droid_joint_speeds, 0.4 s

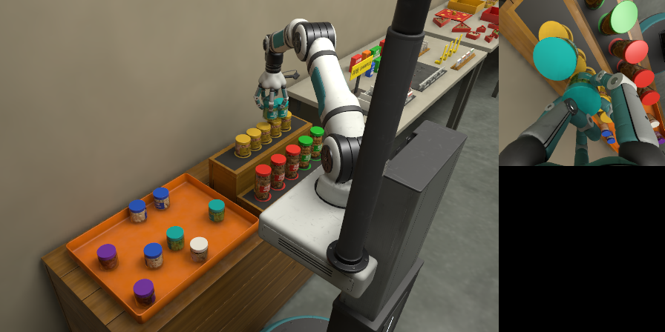R joints 37 57 61 0 63 -129, 614 -418 302, -1 0 -100, -4 100 0, 49, tips 0 28 100, 34 -11 149, 21 28 146, -21 27 146, -33 -12 148. Torso joints 781. Base. Camera -273 795 1141, 50 -62 -61, -76 -65 4

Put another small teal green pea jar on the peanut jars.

[0.00, 0.01, -0.01, 0.00, 0.01, -0.02, 0.78, 0.000, 0.000, 0.000, 0.000, 0.000, 0.000, 0.000, 0.000, 0.000, 0.000, 0.000, 0.000, 0.000, 0.000, 0.000, 0.000, 0.000, 0.000, 0.000]
